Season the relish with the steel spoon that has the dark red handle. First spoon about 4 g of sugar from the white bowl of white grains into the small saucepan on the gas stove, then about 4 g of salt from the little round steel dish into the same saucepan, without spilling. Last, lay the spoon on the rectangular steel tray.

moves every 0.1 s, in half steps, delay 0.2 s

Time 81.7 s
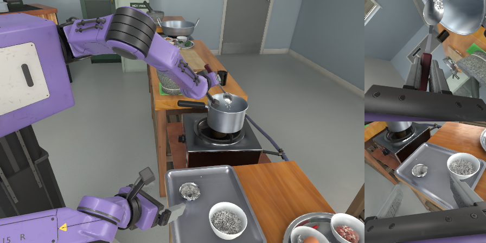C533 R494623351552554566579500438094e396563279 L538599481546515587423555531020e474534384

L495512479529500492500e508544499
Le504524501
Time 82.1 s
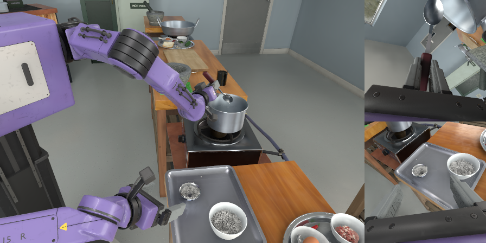C533 R494624351552554566579500438094e396563279 L537601476546496589425551542020e475542383

hold
hold
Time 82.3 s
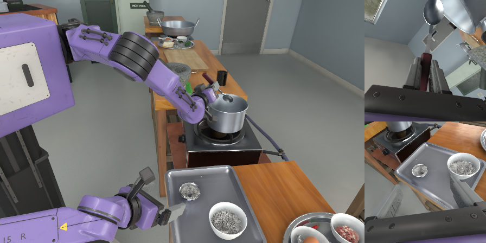C533 R494624352552554566578500438094e396563279 L537601476546495588425551542020e475543383

hold
L501490496495502505500e499468504
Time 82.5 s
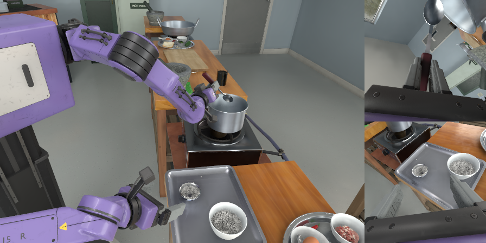C533 R494623352552554566578500438094e396563279 L537601476546495588425551542020e475543383

L499480492486506512500e498430512
L500464486474510524500e488380523
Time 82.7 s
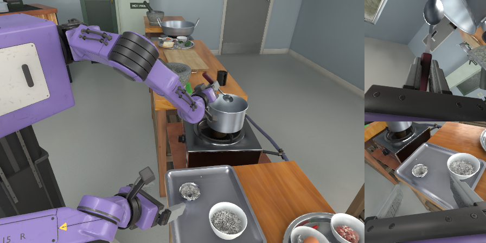C533 R494624352552554566579500438094e396563279 L537601476547496588425551542020e475542383

L501452482463514531500e477342543
L503450478456516538500e463326559
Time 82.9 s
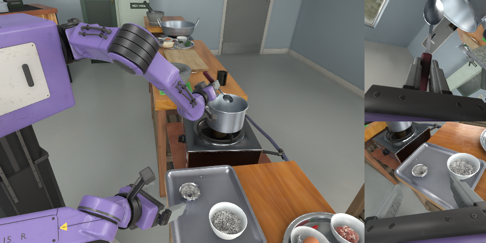C533 R494624352552554566579500438094e396563279 L537598475549504587423549541020e474534384

L506452475453518541500
L507464467451520543500
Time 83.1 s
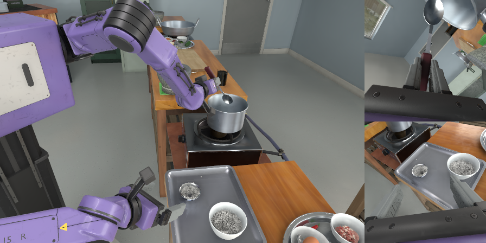C533 R494624351552554566579500438094e396563279 L537594473552520583420546539020e472519388

L506476458451520543500
L506490446451520543500
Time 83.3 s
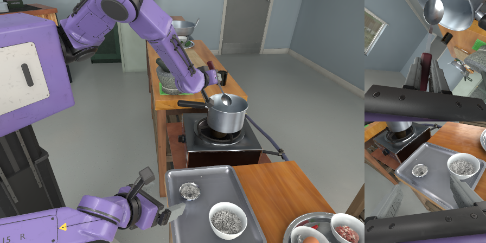C533 R494623352552554566579500438094e396563279 L538591471552537577417541537020e467506395

L506500436453518541500
L505514428456518540500
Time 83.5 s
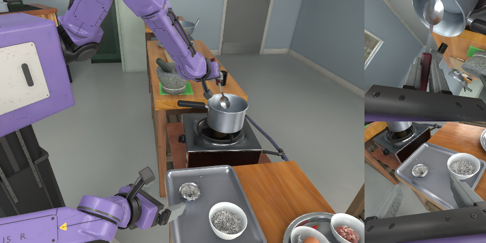C533 R494623352552554566579500438094e396563279 L538589467551554567414535536020e463496402

L502524421456518536500
L500534419458518536500
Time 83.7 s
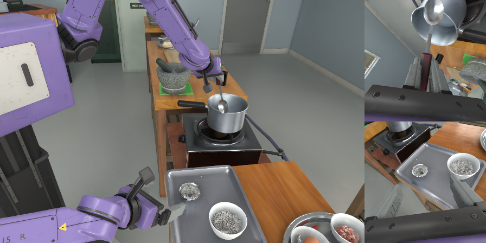C533 R494623351552554566579500438094e396563279 L539590461547568556412530537020e460489414

L499538415460516534500
L495544410460516534500e529520618
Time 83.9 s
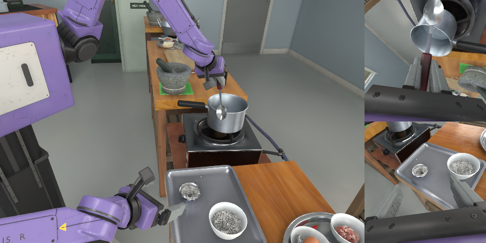C533 R494623352552554566579500438094e396563279 L539592454542579545411526538020e460486427

L494548406460514534500
L492554404460514534500
